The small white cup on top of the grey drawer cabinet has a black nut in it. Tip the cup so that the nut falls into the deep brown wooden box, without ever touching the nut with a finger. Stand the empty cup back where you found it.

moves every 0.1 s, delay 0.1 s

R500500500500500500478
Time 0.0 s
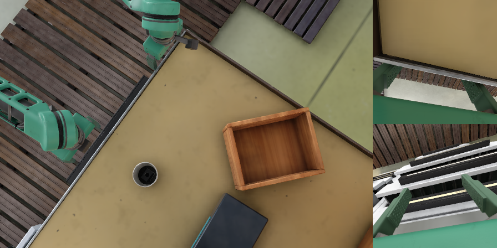C581 R435776279500600500557500582104e354726325 L490777345500600500443500418104e429722416

R499498501
R498494503
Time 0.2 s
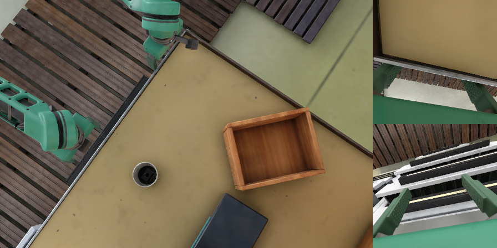C581 R435776279500600500557500582104e354726325 L491777345500600500443500418104e429722416

R497486506499497499500
R496477508498493498500
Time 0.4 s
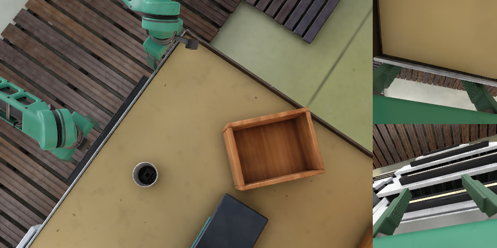C581 R434775280500600500556500583104e353726325 L491777345500600500443500418104e429722416

R497470509495487497500
R499464508492478496500
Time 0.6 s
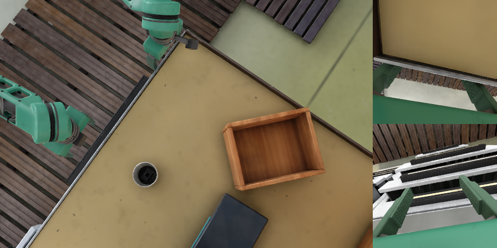C581 R434769282502600497550501586090e351726326 L490777345500600500443500418104e429722416

R503464506489472496500
R507468501488470496500
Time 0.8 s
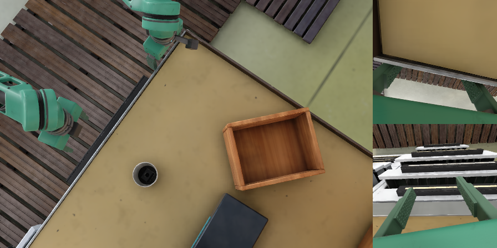C581 R434759284508599489528508596082e347725328 L490777345500600500443500418104e429722416

R511473498487470497500
R513477496485470498500
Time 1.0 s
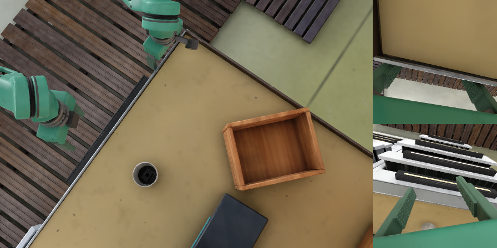C581 R436754283513598484511515598082e346725328 L490777345500600500443500418104e429722416

R515480494484470499500
R517484493484471500500
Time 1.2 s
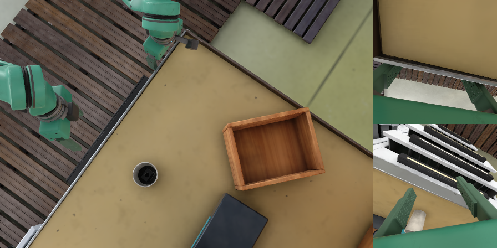C581 R439749282519595476489526596082e345725327 L490777345500600500443500418104e429722416

R518487492483471501500
R518490492482471502500
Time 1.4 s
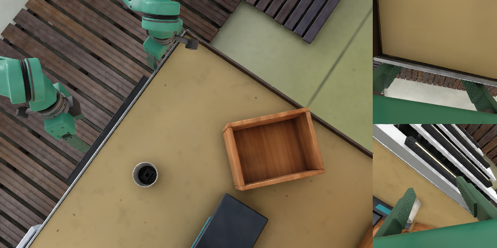C581 R443745280526591467464540584082e344724327 L491777345500600500443500418104e429722416

R517492491481473504500
R517494491479474505500
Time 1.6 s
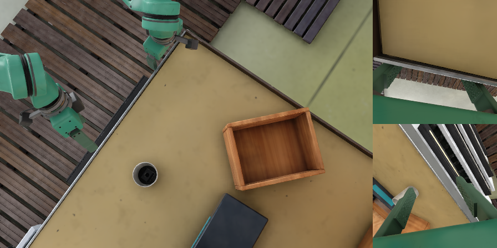C581 R446744279530588463450548572082e343724327 L490777345500600500443500418104e429722416

R517495491479474505500
R516496491479475506500
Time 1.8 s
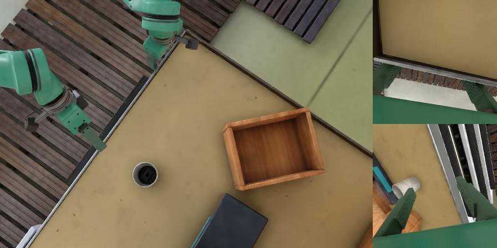C581 R450742277535582455436556553082e343724326 L491777345500600500443500418104e429722416

R516497491478476507500
R516498492477477508500
